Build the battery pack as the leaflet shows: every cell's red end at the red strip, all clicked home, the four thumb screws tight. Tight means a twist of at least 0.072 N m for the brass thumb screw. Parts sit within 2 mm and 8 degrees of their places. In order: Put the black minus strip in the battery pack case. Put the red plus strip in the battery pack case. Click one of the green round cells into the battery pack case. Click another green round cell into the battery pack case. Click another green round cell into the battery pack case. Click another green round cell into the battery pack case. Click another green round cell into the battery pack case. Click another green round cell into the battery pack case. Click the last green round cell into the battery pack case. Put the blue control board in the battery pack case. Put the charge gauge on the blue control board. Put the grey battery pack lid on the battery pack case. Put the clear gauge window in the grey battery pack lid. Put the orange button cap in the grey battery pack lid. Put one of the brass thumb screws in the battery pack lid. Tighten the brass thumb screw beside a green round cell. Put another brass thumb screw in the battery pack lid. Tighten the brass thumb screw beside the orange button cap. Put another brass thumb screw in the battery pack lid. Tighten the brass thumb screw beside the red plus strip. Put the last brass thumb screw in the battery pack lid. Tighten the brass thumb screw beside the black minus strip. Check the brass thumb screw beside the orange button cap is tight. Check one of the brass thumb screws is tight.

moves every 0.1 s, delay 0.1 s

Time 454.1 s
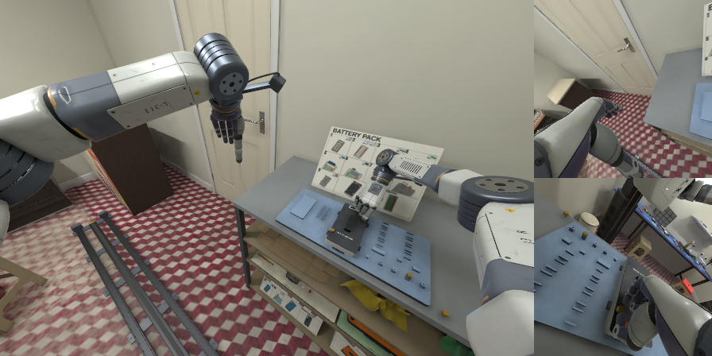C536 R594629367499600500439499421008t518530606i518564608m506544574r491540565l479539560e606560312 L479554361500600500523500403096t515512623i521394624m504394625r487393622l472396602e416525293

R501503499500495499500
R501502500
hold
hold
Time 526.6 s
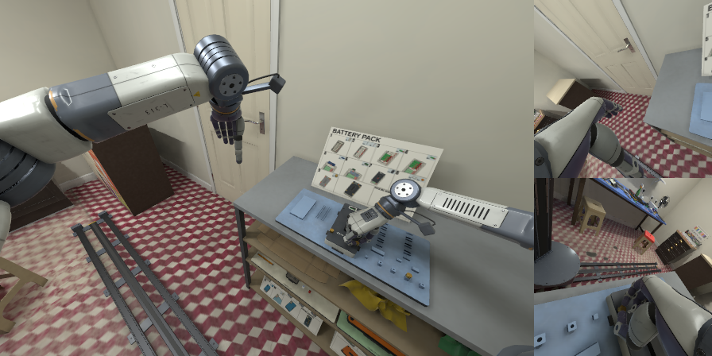C536 R574630339501600499402501519001t517534606i519559607m506543565r490541558l478541552e635559272 L479555361500600500523500403096t515512623i521394624m504394625r487393622l472396602e415526294

R502500501500549500500
R502500500501545500500
R502500500501541500500m500501499r499501499l500501499e504497478 Le500499500
R501500500501538501500
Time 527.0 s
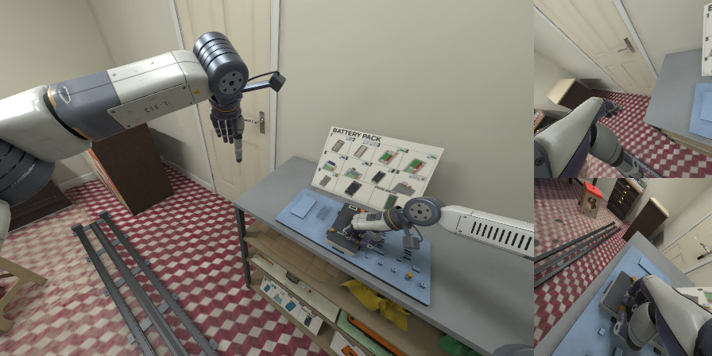C536 R574630339501600499425501566002t518534606i519559607m507545563r490542556l478541551e638556261 L479554361500600500523500403096t515512623i521394624m504394625r487393622l472396602e416525294

R501500500500536501500
R501501500500536500500
R501501500499537500500
R501501500500539500500
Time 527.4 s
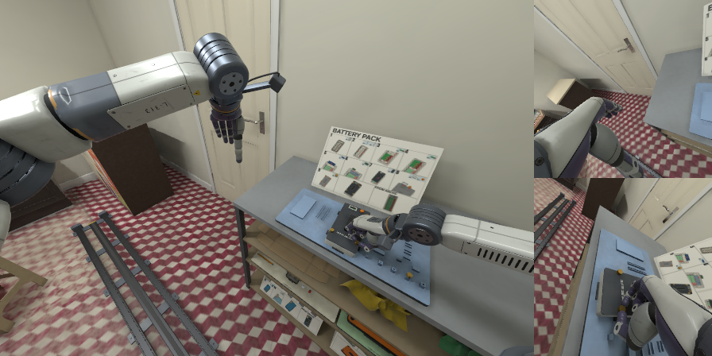C536 R575630339500600499464501593002t517534606i519558607m507545563r490542556l478542551e638556259 L479554361500600500523500403096t515512623i521394624m504394625r487393622l472396602e415525294

R501501500500542500500
R501500500500548499500
R501500500500554499500
R500500500500558499500
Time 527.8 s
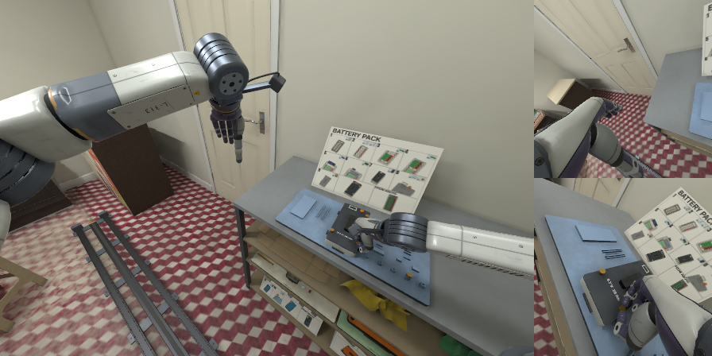C536 R575630338499600499535501594002t517534606i519558607m507545563r490542556l478542551e636558269 L479554361500600500523500403096t515512623i521394624m504394625r487393622l472396602e415525294

R500501500500560500500t501506498i501494498r500501500e476510561
R500501500499560500500
R500501500499560499500
R499501500498560499500
